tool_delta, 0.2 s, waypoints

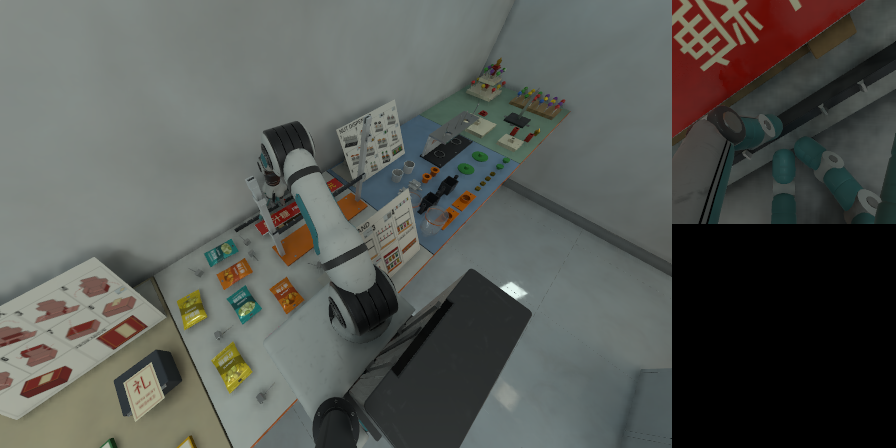R -280 827 709, -9 99 10, -66 -13 74, 16, tips 0 -16 147, 113 -36 129, 10 13 146, -9 13 146, -113 -37 129. Base. Camera 863, 0 82 57, 100 0 0

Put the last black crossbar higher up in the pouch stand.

R500499512500500500501t500500500i500500500m499500500r500500500l501501501 B500500500
